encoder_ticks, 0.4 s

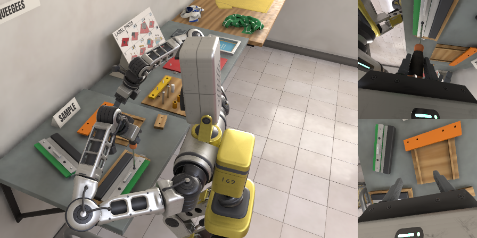R joints 139 42 -115 117 -74 71 73, 426 -135 1023, 40 9 -91, -4 -99 -12, 80. L joints 94 41 -58 122 -59 86 167, 292 45 1044, -11 -53 -84, 98 -20 0, 33. Torso joints 301. Base. Camera -77 853 1861, 19 -75 -63, -96 -29 5
3633,2529,744,3379,1207,2855,2878,80,3121,2517,1389,3435,1373,3021,3950,33,301,0,0,2048

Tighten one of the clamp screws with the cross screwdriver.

3633,2529,744,3379,1207,2855,2878,80,3113,2519,1384,3444,1365,3013,3950,0,301,0,0,2048
